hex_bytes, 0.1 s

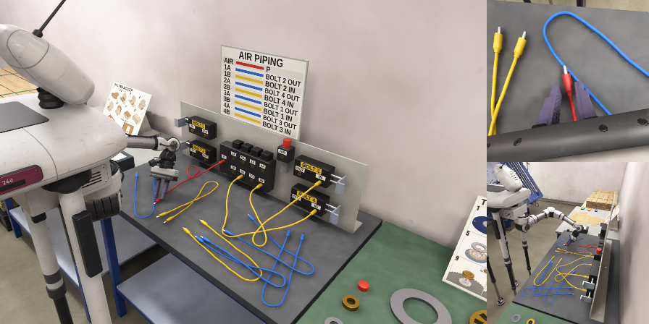R -327 831 1278, -16 86 -48, -95 0 32, 23. Base. Camera 1705, 2 46 89, 100 -4 0

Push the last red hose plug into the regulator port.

80180082C800800800CB3800800800
